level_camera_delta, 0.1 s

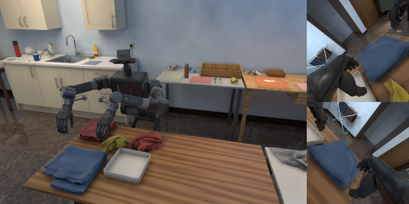R -529 659 1053, -1 100 -9, -6 -9 -99, 70, tips 15 4 125, 21 89 125, 4 89 125, -13 90 122, -27 88 110. L -298 659 989, -4 100 -8, 46 9 88, 70, tips 15 -5 125, 21 -89 126, 4 -89 125, -13 -90 122, -28 -91 109. Base. Camera 843, -1 42 91, 100 2 0

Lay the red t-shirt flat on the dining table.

R498501500500500500501t500500500i500500500m500500500r500500500l499504499 L498500500500500500501t500500500i500500500m500500500r500500500l500501500 B496508500
